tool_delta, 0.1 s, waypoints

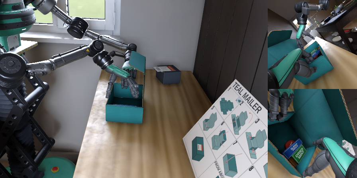R -27 467 918, 6 95 -30, 99 -3 12, 96, tips 15 -12 123, 21 101 126, 4 106 125, -13 107 122, -28 104 102. L -19 513 1111, -3 90 -43, 7 44 90, 6, tips 15 -35 125, 24 -57 126, 6 -57 125, -10 -43 56, -22 -42 51. Base. Camera 1419, 2 43 90, 100 -5 0

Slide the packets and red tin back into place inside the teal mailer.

R505506500503495522500t500500500i500504498m500500500l500499501 L500500500499500499494t501484495i498508497m500508496r500500500l501501501 B500500500
